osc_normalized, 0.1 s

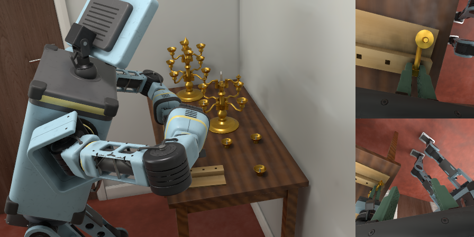R 333 -147 253, -25 20 -95, -72 -70 4, 60. L 367 114 47, 0 -4 -100, -100 9 0, 11. Base. Camera 249 -1234 1055, 9 86 -50, 99 -14 -8

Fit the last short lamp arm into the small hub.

[0.000, 0.000, 0.000, 0.000, 0.000, 0.000, -0.09, -0.001, 0.000, 0.051, 0.000, 0.000, 0.000, 1.00, 0.000, 0.000, 0.000]
